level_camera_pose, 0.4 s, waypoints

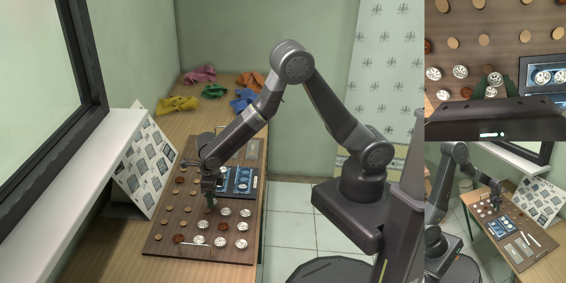R -44 881 1012, 0 100 0, 16 0 99, 38. Base. Camera 938, -3 53 84, 100 5 0
R489720503500600500516500599038 B500500500

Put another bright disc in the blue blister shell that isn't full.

R516714527500600500516500599035
